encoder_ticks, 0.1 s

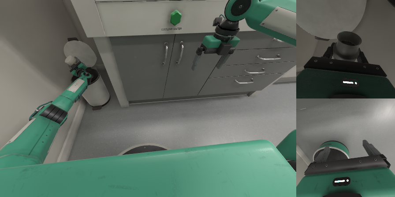R joints 115 62 -94 114 108 -101 54, 489 -311 679, 0 0 -100, 0 -100 0, 110. L joints 56 27 -52 39 -63 -48 144, 903 523 496, 78 58 23, -46 78 -42, 65. Torso joints 164. Camera 128 -8 947, 60 -6 -80, -10 -100 0
3358,2750,975,3350,3280,896,2663,110,2687,2358,1455,2497,1329,1497,3682,65,164

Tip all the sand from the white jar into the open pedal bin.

3358,2751,975,3350,3280,896,2663,110,2685,2357,1459,2498,1331,1495,3690,56,164
